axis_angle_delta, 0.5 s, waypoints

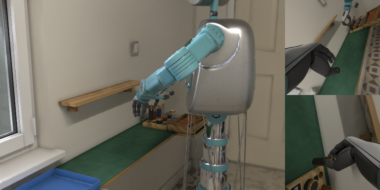R 398 -316 159, 13 -35 -93, 95 32 2, 15, tips 16 30 124, 21 58 126, 4 62 125. L 344 199 243, 15 -21 -97, -56 79 -26, 26, tips 15 -27 124, 21 -67 125, 4 -68 125. Base. Camera -33 1699 678, 23 -95 -21, -97 -23 -1

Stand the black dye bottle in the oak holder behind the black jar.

right position: 2.9 -8.6 -1.6; rotation: -0.03 -0.04 -1.00 7.3; gripper: 0.0; thumb: 0.0 0.8 -0.2; index: 0.0 -0.5 -0.2; middle: 0.0 -0.5 -0.2
left position: 0.0 0.0 0.0; gripper: 2.6; thumb: 0.0 0.0 0.0; index: 0.0 0.0 0.0; middle: 0.0 0.0 0.0
base: 0.0 0.0 0.0
